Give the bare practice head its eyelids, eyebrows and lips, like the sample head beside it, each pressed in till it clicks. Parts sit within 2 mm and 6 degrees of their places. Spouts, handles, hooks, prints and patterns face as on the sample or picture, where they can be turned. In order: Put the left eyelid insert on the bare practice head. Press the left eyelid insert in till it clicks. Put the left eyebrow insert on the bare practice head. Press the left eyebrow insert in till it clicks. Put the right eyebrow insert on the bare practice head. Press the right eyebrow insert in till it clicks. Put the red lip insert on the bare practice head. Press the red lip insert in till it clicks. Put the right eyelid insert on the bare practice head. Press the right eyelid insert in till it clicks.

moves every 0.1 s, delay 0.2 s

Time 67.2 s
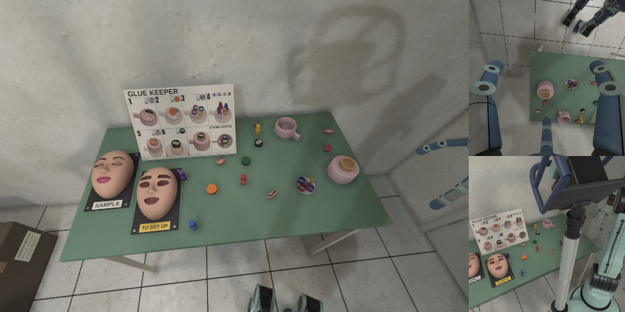C555 R618595299500600501405500532142t500418647i571541647m429541647e563509236

hold
B502501505
B508502516
B517504531
B524507546
B530509558
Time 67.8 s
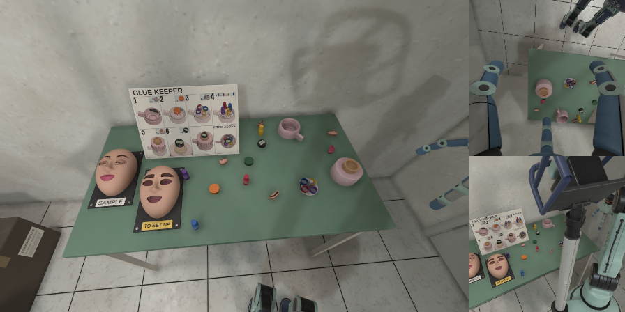C555 R618595300501600501405500532142t500418647i571541647m429541647e563509236

B533511565
B536512569
B535511568
B532510564
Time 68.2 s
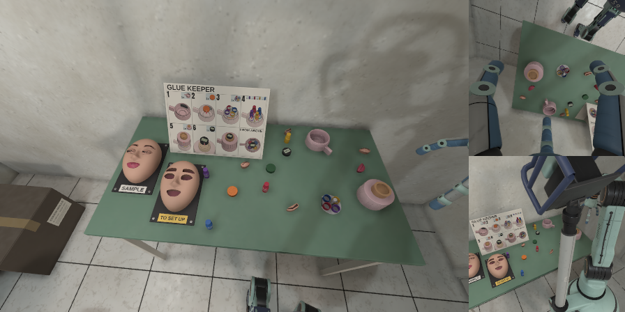C555 R618595299500600501405500532142t500418647i571541647m429541647e563509234

B528509555
B523507545
B515504530
B507502515
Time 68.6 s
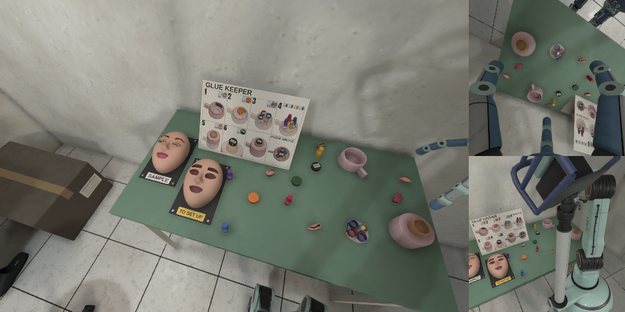C555 R618595299501600500405500532142t500418647i571541647m429541647e563509234

hold
hold
hold
hold
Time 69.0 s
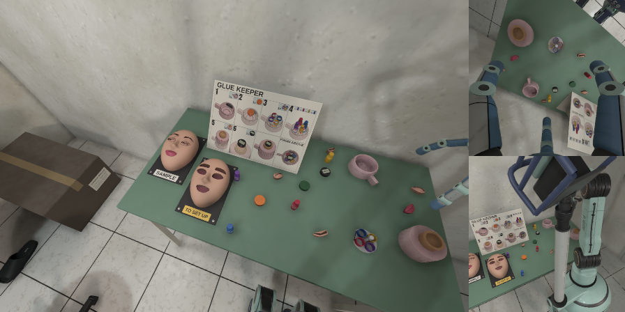C555 R618595299500600501405500532142t500418647i571541647m429541647e563509236

hold
hold
R508508504500501500500t500502500i498499500m502499500
R518518510t500512500i490494500m510494500
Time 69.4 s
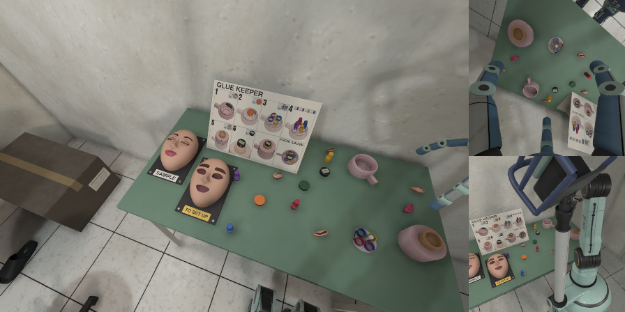C555 R618595299500600501405500532142t500418647i571541647m429541647e563509236

R527526515500502500500i490494500m510494500
R531531517500503500500t500510500i491495500m509495500
R533533518500503500500t500507499i491495499m509495499
R533533518500503500500t500506500i491495500m509495500
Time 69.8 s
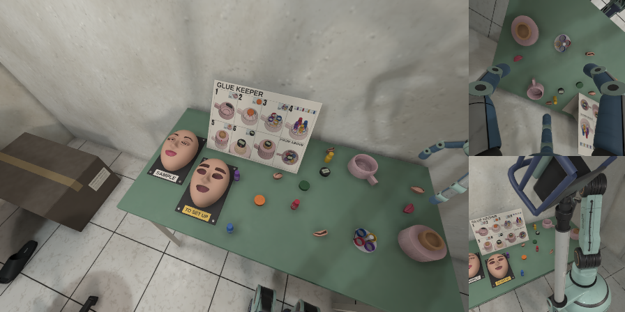C555 R627604304500600500406500534126t500429647i561535647m439535647e569512242

R534533518501503499500t500505500i491495500m509495500
R534533518501503499500t500506500i490494500m510494500
R533533518500503499500t500507500i490494500m510494500
R533533518500503499500t500508500i490494500m510494500
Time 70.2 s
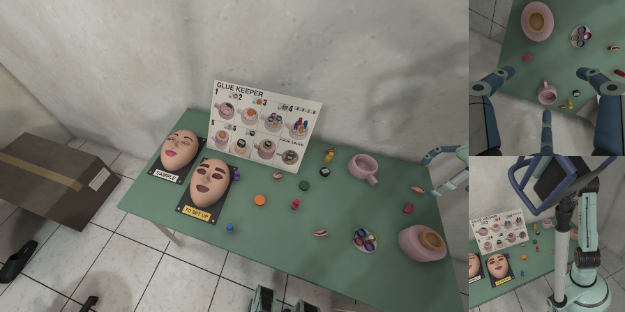C555 R641618312500600500408500538106t500436647i551530647m449530647e583521254

R533533518501503499500t500508500i490494500m510494500
R533533518501503500500t500508500i490494500m510494500
R533533518500503500500t500508500i490494500m510494500
R533533518500503499500t500508500i495497500m505498500
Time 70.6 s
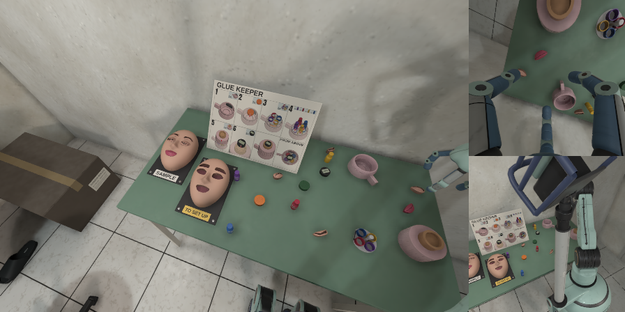C555 R656633320500600500409500542081t500446647i540523647m460523647e596535264

R532534518501503499500t500511500i495498500m505498500
R532535517501503499500t500512500
R528533515500503499500t500502500i495497499m505497499
R521529512500502499500t500509497i485491495m515491495
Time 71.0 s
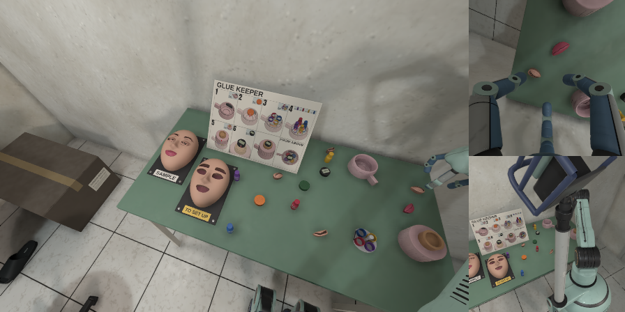C555 R668646327499600500411500546065t500455647i533519647m467519647e608555272

R511522506t500504499i496498499m504497499
R503516502t500511498i492495497m508495497
R500508501t500500501i508505502m492505502
R500503501
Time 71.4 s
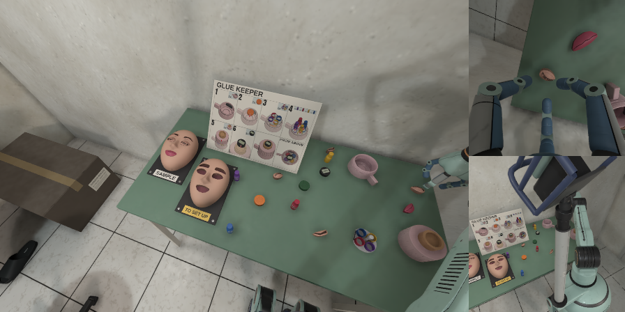C555 R678660332500600499413500548043t500465645i523514645m477513645e615574276

R500501500
Rt500498501i504502501m496502501
hold
hold
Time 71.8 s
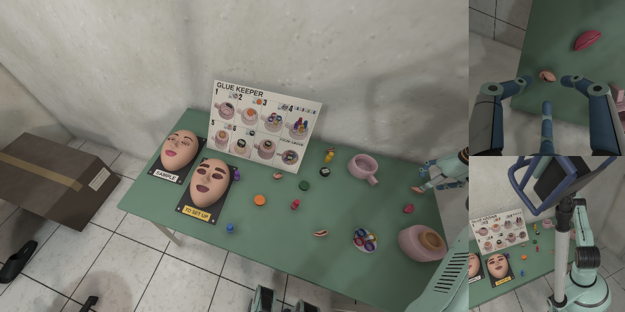C555 R678661332500600500412500548053t500465646i530517646m470518646e615575276

R501510498t500511500i490494500m510494500
R502521496t500512500
R502525497t500512500i490494500m510494500
R501521499i496497500m504497500
R500514500500501500500t500504498i495497498m505497498
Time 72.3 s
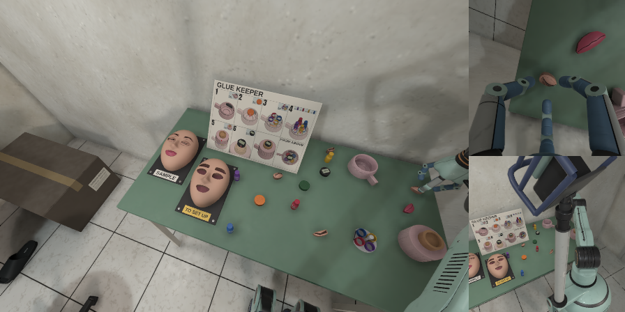C555 R678666331500600500412500548041t500472647i524514647m476514647e616577276

R500507500t500505500i496498500m504498500
Ri496498500m504498500
Rt500499500i501500500m499500500
R500501500t500501499i496498498m504498498
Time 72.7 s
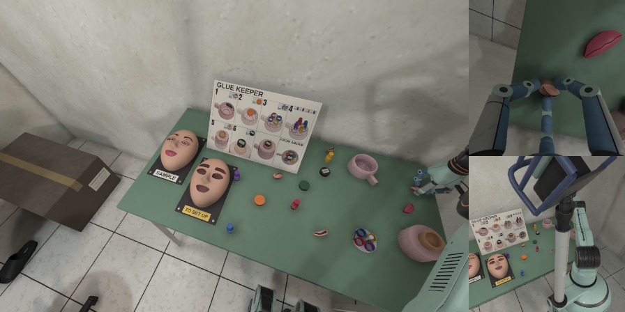C555 R678672331500600500413500549026t500479646i518510646m481511646e617581277

Rt500503498i494497497m506497497
Rt500505498
Ri494497498m506497498
R499498500
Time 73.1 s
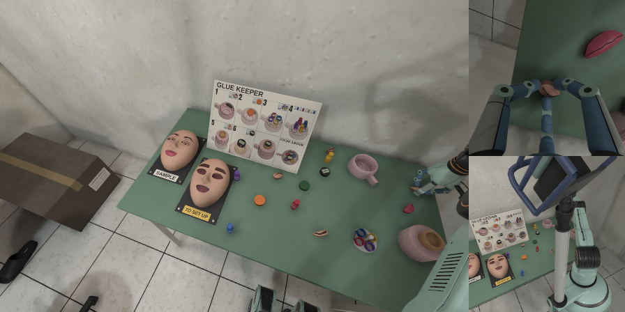C555 R679672331500600500413500549026t500480646i518510646m482510646e617581277

R495488500
R487478501500501500500
R470476501500510501500
R455480501500519501500
R447484501500523501500
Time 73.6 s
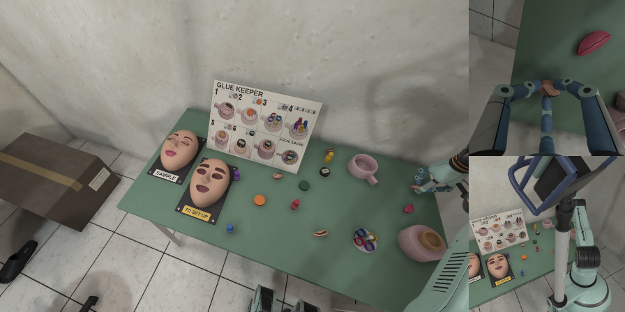C555 R676667331500600500413500550024t500481646i518510646m482510646e615575277

R446488502500523502500
R446491502500523503500
R446493502500523503500
R446494501499523502500
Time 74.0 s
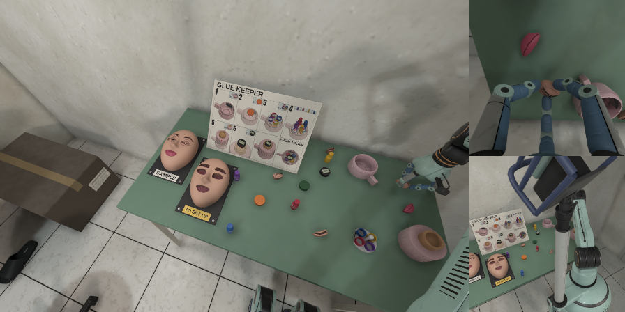C555 R654660332499600501433498574024t500481646i518510646m482510646e603554276

R446494501499523502500
R446493502499524503500
R447493502499523503500
R446494502499523503500
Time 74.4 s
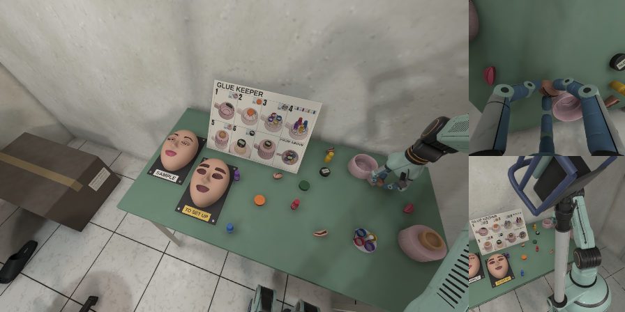C555 R630657332496600502463497593024t500481646i518510646m482510646e591542276

R445494502499523502500
R446494502499523502500
R447494501499523503500
R446494501499524503500
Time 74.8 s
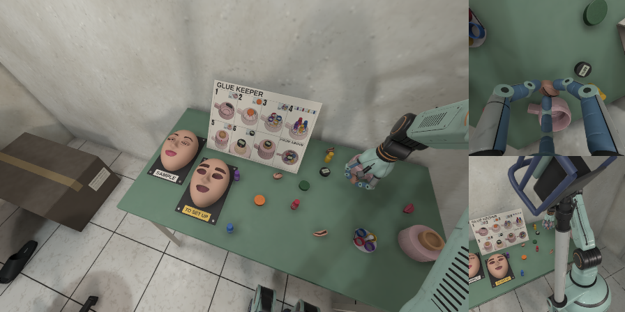C555 R606655333494600503498497600024t500481646i518510646m482510646e579534274

R446494502498523503500
R445493502498523503500
R447494501498523503500
R446494502498524503500
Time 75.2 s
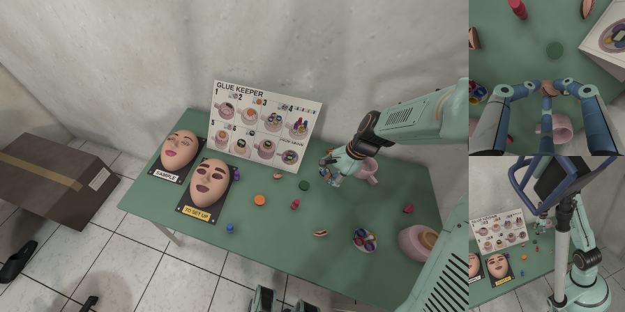C555 R581652334491600504533499594024t500481646i517510646m482510646e569529273

R446494502498524503500
R446494502498523503500
R446494502498523503500
R445494502498524504500
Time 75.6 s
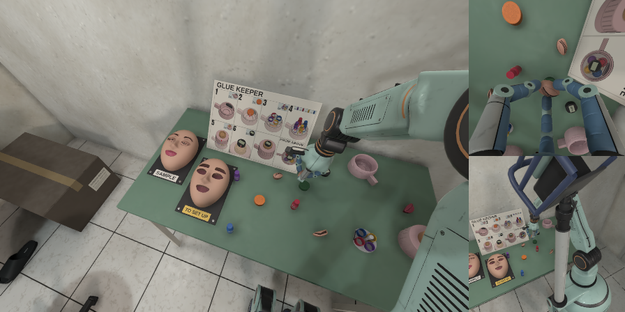C555 R557649335489599504564504577024t500481646i517510646m482510646e559526271

R446494502497524504500
R446494502497523503500
R446494502497523503500
R445494501497523504500
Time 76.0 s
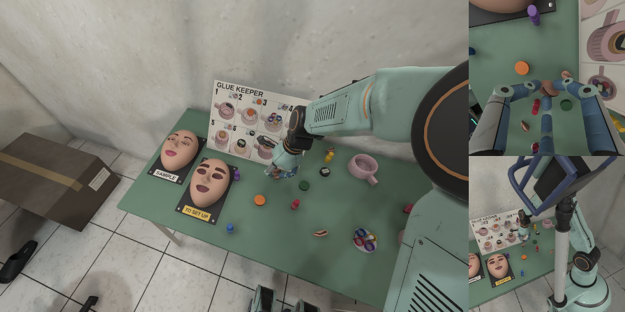C555 R536647336486599505584509553024t500481646i517510646m482510646e550525270

R446495501497523504500
R446496502497523503500
R447496502497523503500
R452500501497521503500
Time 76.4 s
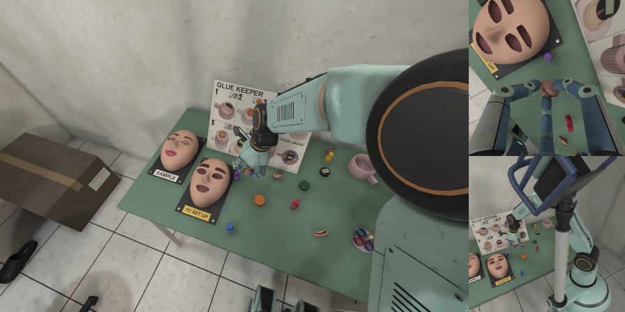C555 R509644336484598506597515516024t500481646i517510646m482510646e541525271

R461505501498517503500
R479510501499509502500
R494511501
R500509500
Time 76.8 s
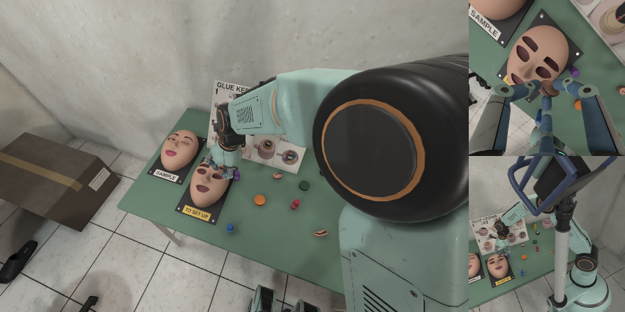C555 R488644337482598507597519485024t500481646i517510646m482510646e532529273

hold
R500501500
hold
hold
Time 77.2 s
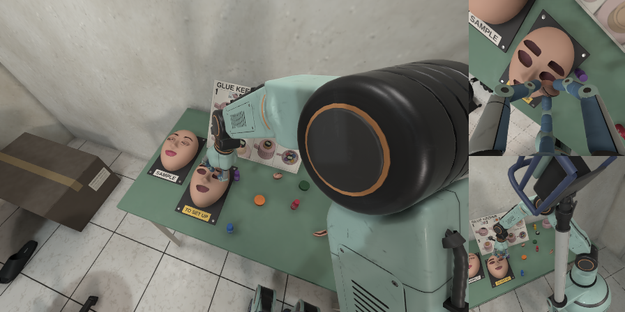C555 R486648337481598507597520483024t500481646i517510646m482510646e530531274

R496505502
R491510504
R493513503
R498513501
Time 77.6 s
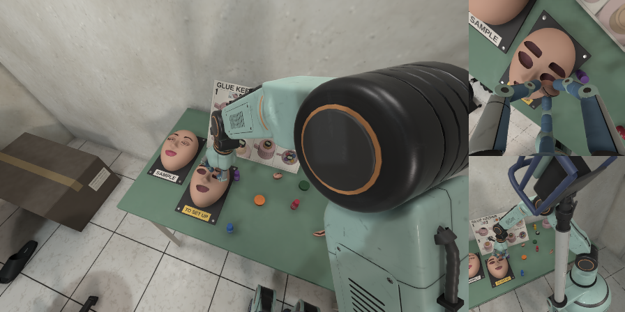C555 R485649338481598507597520483024t500481646i517510646m482510646e529532275

R500511500
R500507500
R500504500
hold
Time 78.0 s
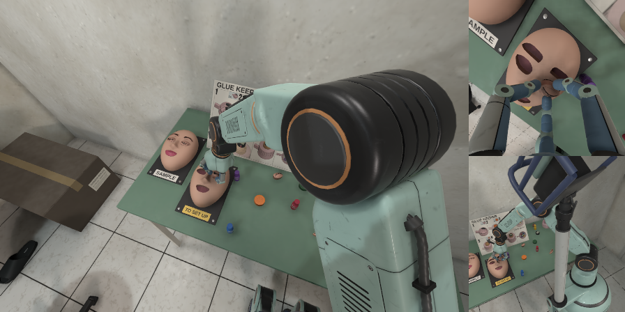C555 R484654338481598507597520483024t500481646i517510646m482510646e527535278

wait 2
Rt500502500i497499499m503499499
R500501500t500501500i499500500m501500500
R500500500t500498500i502501500m498501500
Rt500497500i503501500m497501500
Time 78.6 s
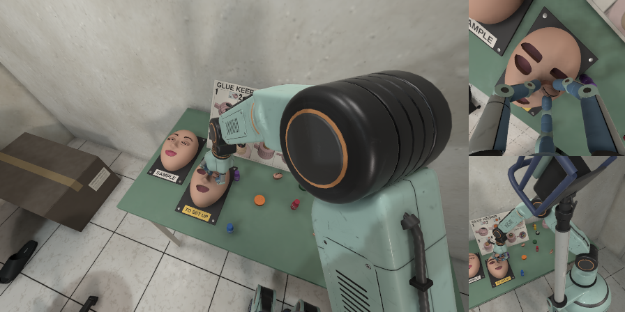C555 R484655338481598507597520483024t500480646i518510646m482510646e527535278

R500499500
R500497500t500498500i501501500m499501500
R501490500499500498500
R501485500499500496500t500498500i501501500m500501500
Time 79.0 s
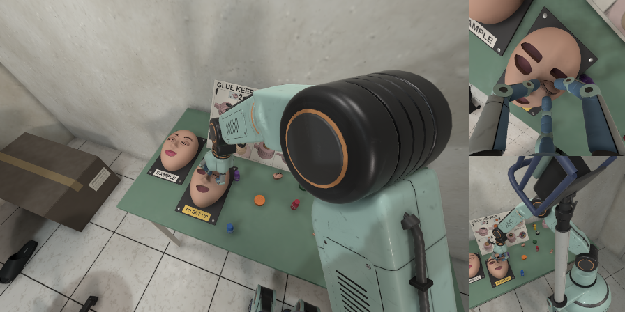C555 R484655338481598507597520483030t500478646i520511646m480511646e527535278

R501489500499500497500m499501500
hold
hold
hold
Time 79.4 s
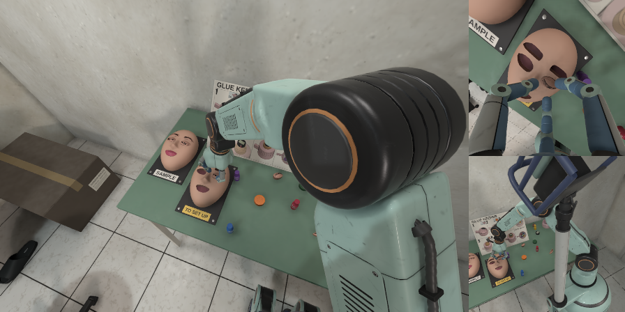C555 R484650338485599506597516483032t500476646i521512646m479512646e527534277

R500501500500500499500t500504500i496498500m504498500
R500501500499500498500
R500502500t500504500
R500502500500500499500t500504500i496498500m504498500
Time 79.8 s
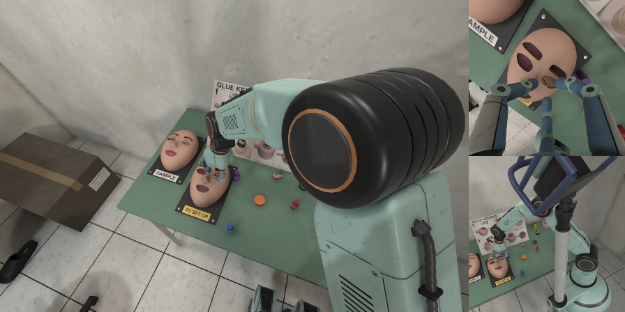C555 R484650338485599506597516483033t500476646i521512646m479512646e527534277

R500502500500500498500t500504500i496498500m504498500
R500502500499500498500t500504500i496498500m504498500
R500502500t500504500i496498500m504497500
R500502500499500499500t500504500i496498500m504497500
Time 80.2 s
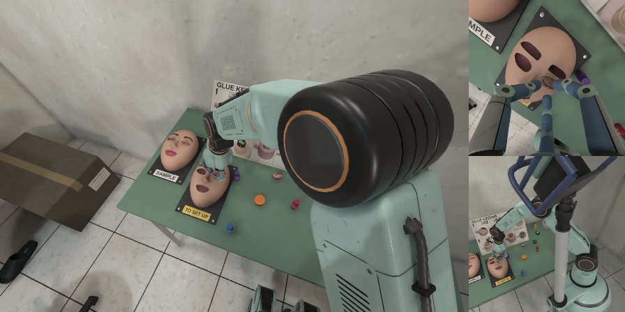C555 R484651338488599505598513483021t500482646i516509646m484510646e526535277

R500502500499500498500t500504500i496498500m504497500
R500502500t500504500i496497500m504498500
R500505500500500499500t500504500i496497500m504498500
R501507500t500504500i496497500m504498500
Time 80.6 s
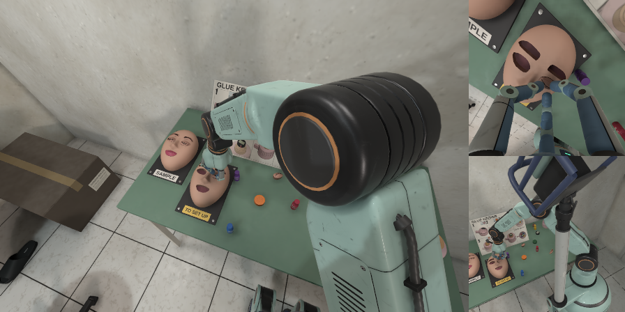C555 R485652338490599503598511483013t500486646i512507646m488507647e525536278

R500509500t500504500i496498500m504497500
R500510500t500504500i495498500m504497500
R500512500t500505500i499500500m505497500
R499515500t500504498i494497497m506497497
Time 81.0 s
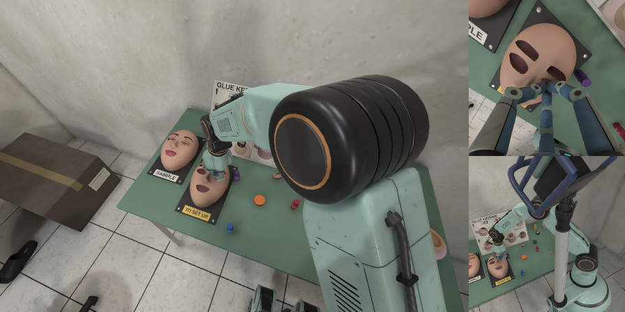C555 R485654338491600503598509483003t500491646i508504647m492505647e525537279

Rt500506496i492496495m508496495
hold
hold
R499514500
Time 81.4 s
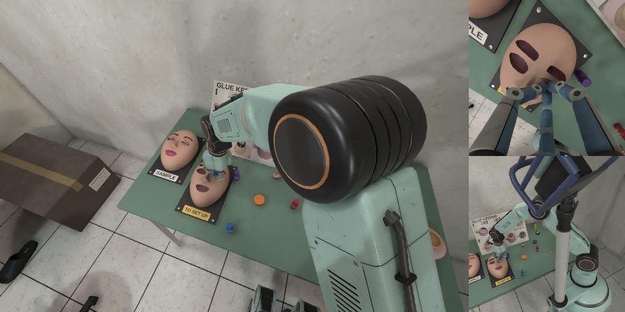C555 R484655339491599504598510483002t500491647i508504647m492505647e524537280

R499511500t500505498m508496496
R500500500t500499499i497499498m503499498
R504489497499501500500t500489501i508505500m492505500
R521484489499505500500t500485500i516510500m484510501
R539487480499508499500t500483501i516510501m484509501
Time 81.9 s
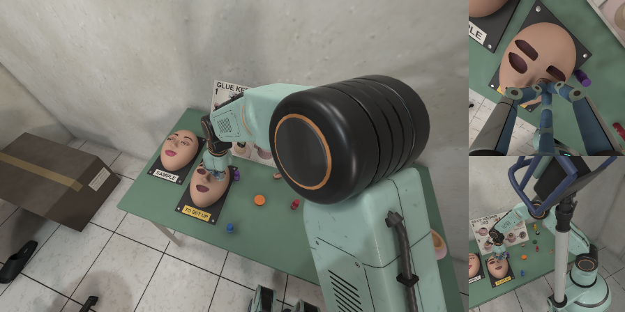C555 R485654338491600503598509482000t500491645i507504646m493504645e525537279

R546495477499510499500
R547501476499510499500
R547504476498510498500i502501500
R548505475498510498500
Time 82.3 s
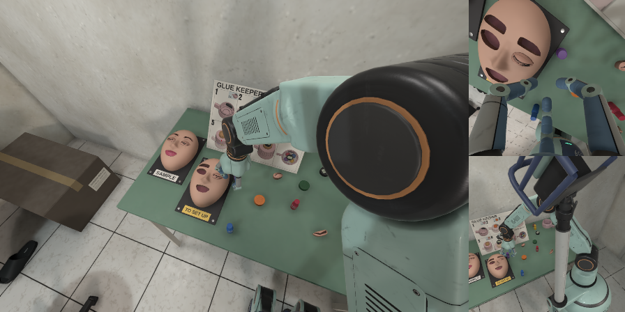C555 R501650330492600503595509470037t500474646i523513647m478513646e533528273

R547506476499510498500
R546506476499510498500
R547506476498511498500
R546506476498510498500
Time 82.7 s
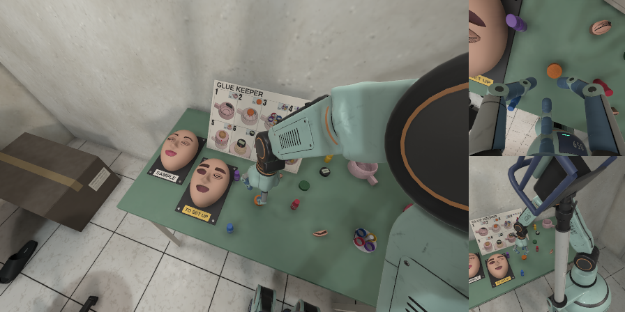C555 R520652320494600502590506458039t500473647i524514647m476513646e542522267

R546506476499510498500
R547506476499510498500
R548506476499510498500
R547507476499510498500
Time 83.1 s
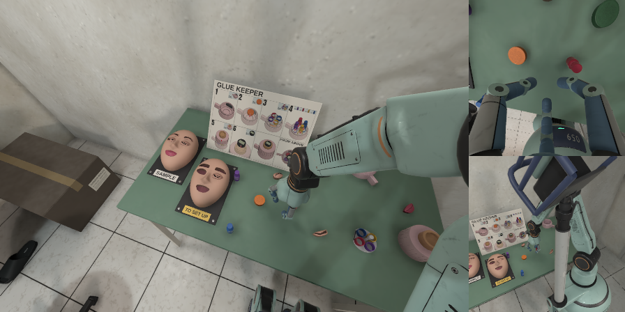C555 R541655309496600501582504444039t500473647i524514647m476513646e551519262

R547508476499511498500
R545509477499510498500
R540511480499509498500
R533513484499507498500
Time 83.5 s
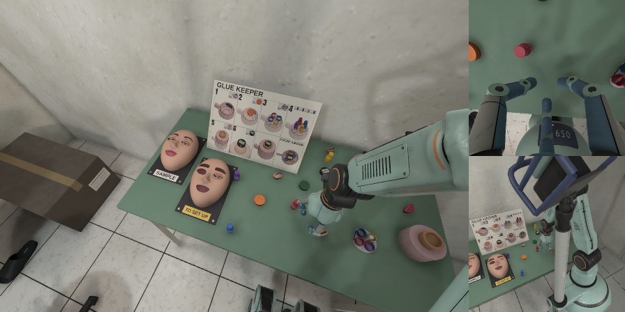C555 R564658297498600501571502430039t500473647i524514647m476513646e559518259

R518514491500504499500
R506514497
R501509500
R500504501
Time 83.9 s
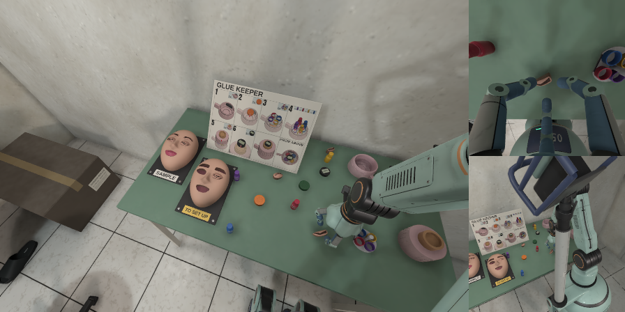C555 R576664291499600500564501424039t500473647i524514647m476513646e566520261

hold
hold
hold
R499511500t500512500i490494500m510495500
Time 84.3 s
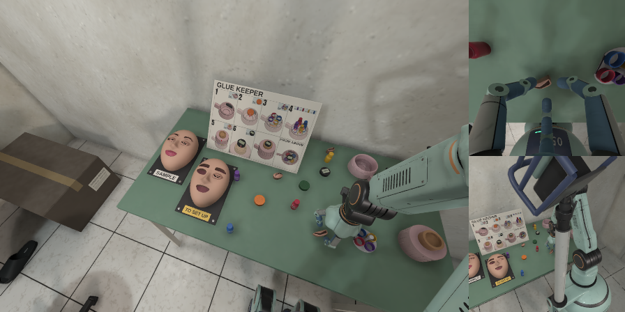C555 R576666291500600500565500424039t500473647i524514647m476513646e567521263

R499520500500499500500
R499516501t500512500i489494500m510494500
R500507500t500503499i496497498m504498498
R500502499t500505497i492495496m507496496
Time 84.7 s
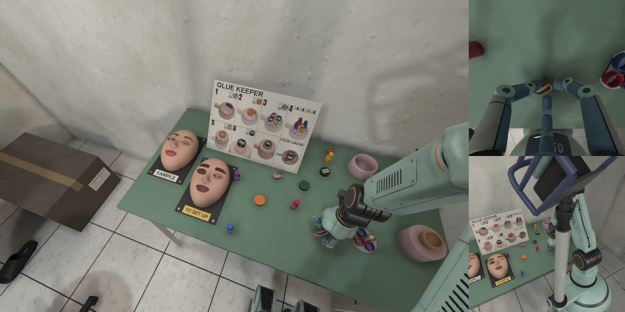C555 R576671291500600500565500424021t500483647i516510647m484510647e568524267

Rt500505497
Rt500504498i495498498m505497498
Rt500503499i497499499m503498499
hold
hold
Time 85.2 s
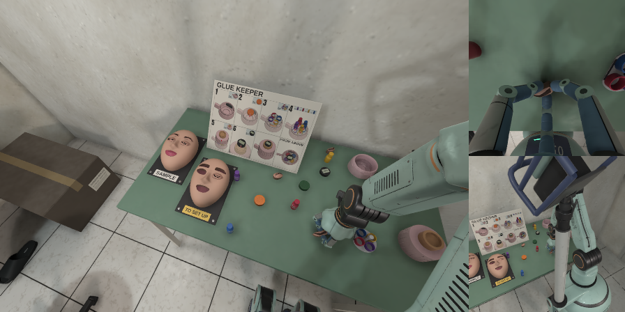C555 R576672292500600500565500424015t500485646i513508646m486508645e568526269

R496489501
R489479503500498500500
R475476506500485500500
R462479510500471501500
R456484513501466502500i496497498m504497498
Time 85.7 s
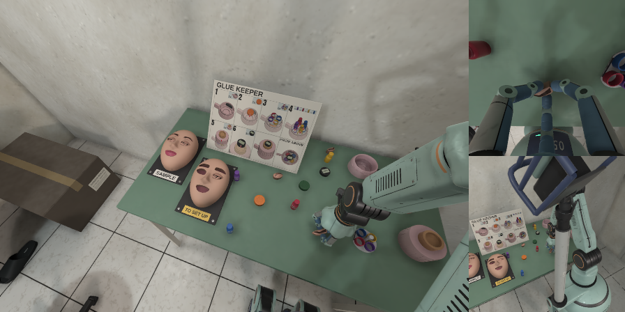C555 R574668292500600500566500425016t500485646i514508646m486508646e566522265

R455487515501465503500t500504499i495497498m505496498
R455489517501465503500m506496498
R455491519501465502500t500505498i494497497
R454492521502464502500
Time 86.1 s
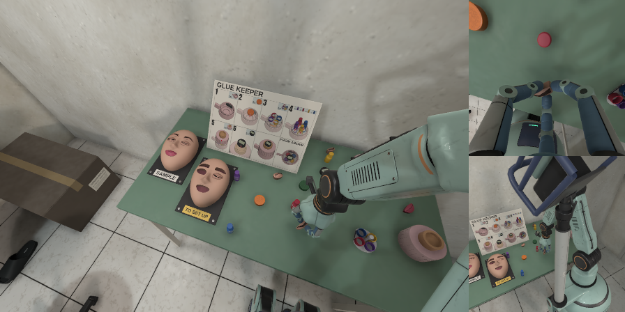C555 R555659298498600501593502464016t500485646i513508646m486508646e556518260

R454492522502464502500
R456493522502465502500i495497498
R458493524503465503500
R458492526503464503500
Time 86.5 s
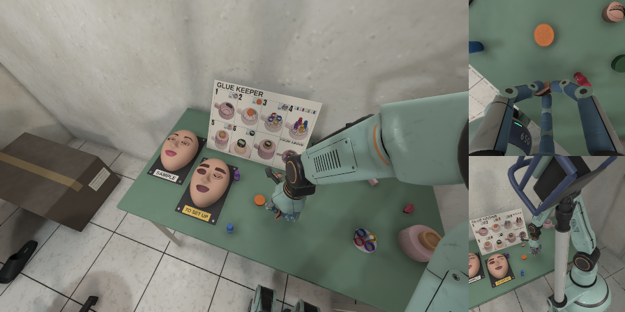C555 R535655306496600502598504518015t500485646i513508646m486508646e549519261

R459492527503465502500
R459492529503465502500
R461493529503465502500
R462493530504466502500
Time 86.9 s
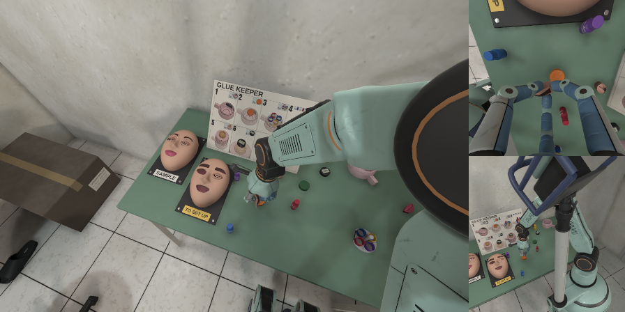C555 R517652318493600502575504566015t500485646i513508646m486508646e542522266

R462493532505465501500
R464494533505465501500
R466496534504466501500
R471500531504470501500
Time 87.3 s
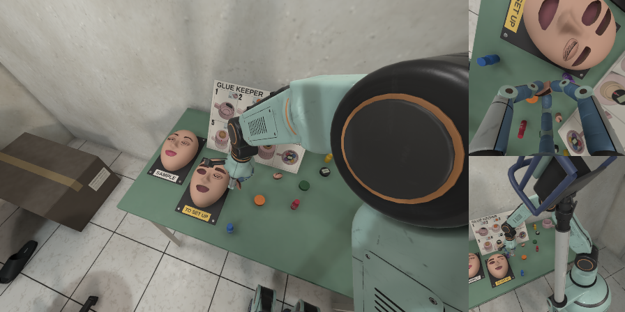C555 R499649331490599503531500595015t500485646i513508646m486508646e534527272

R476504526504475501500
R486508515503486501500
R496511504501496501500
R500509500
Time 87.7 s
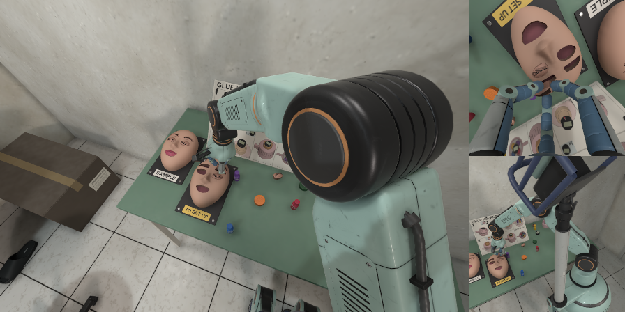C555 R487648343488599503489495599015t500485646i513508646m486508646e527536279

hold
R500501500
hold
hold
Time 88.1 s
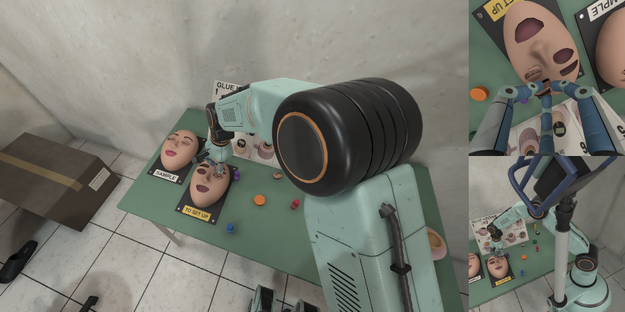C555 R485652346487599504482494598015t500485646i513508646m486508646e526539281

hold
R500505499501499499500
R500510499502498498500
R500510500502499499500
R500507500
